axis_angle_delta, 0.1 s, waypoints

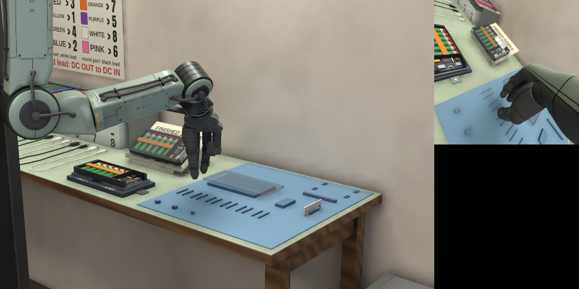R 275 322 79, -2 0 -100, -4 100 0, 23, tips 19 33 149, 31 75 150, 8 76 150, -14 48 80. Camera 739 -1201 596, -25 93 -28, 96 26 0

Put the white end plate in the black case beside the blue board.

position: 6.5 -0.7 -0.1; rotation: 0.00 -0.03 -1.00 28.0; gripper: 1.5; thumb: 0.0 0.5 -0.1; index: 0.0 -0.3 0.0; middle: 0.0 -0.3 -0.1; ring: 0.1 0.0 0.0
